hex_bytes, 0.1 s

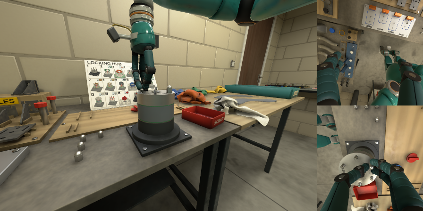R -42 21 311, 0 100 0, -51 0 86, 1, tips 0 -10 145, 12 8 146, -12 9 146. L -460 -243 -172, 0 100 0, 77 0 64, 126, tips 0 75 145, 12 -74 147, -12 -74 147. Base. Head -40 15. Camera 1019, 0 26 97, 100 0 0

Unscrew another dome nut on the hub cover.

7F87FD7FE7FF802556FFF80080C7F48007F17F68007F07FE800800800800800800000800800800800800800800800800800800800800800
